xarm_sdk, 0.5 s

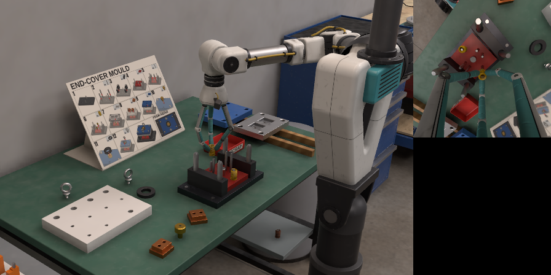R 525 -205 970, -1 0 -100, 96 26 -1, 15, tips 0 -13 198, 12 7 199, -12 7 200. Base. Camera -415 1076 1735, 54 -73 -42, -79 -61 3
arm.set_servo_cartesian([524.7, -205.5, 969.8, -179.6, -0.3, 105.2])
arm.set_gripper_position(71)
arm.move_thumb(0.0, -12.8, 198.3)
arm.move_index(12.1, 7.3, 199.4)
arm.move_middle(-12.2, 6.9, 199.5)
base.move(0.0, 0.0, 0.0)

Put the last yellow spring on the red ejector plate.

arm.set_servo_cartesian([525.2, -205.6, 953.3, -179.9, -0.1, 105.2])
arm.set_gripper_position(3)
arm.move_thumb(0.0, -3.6, 195.5)
arm.move_index(-4.7, 0.8, 192.8)
arm.move_middle(3.8, 0.7, 193.5)
